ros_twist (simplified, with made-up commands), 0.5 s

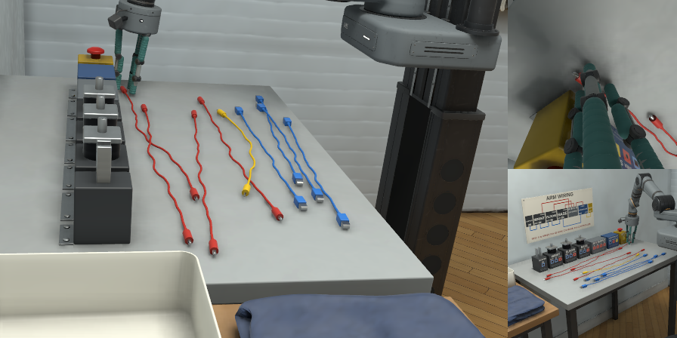R 641 -166 21, 12 2 -99, -99 -5 -12, 32. Base. Camera 756 1503 495, -24 -90 -37, -97 22 10

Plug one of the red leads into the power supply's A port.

twist: {linear: {x: 0.003, y: -0.001, z: -0.004}, angular: {x: 0.00, y: 0.00, z: 0.00}}
gripper: {position: 0.013}
cmd_vel: {linear: {x: 0.000, y: 0.000}, angular: {z: 0.000}}
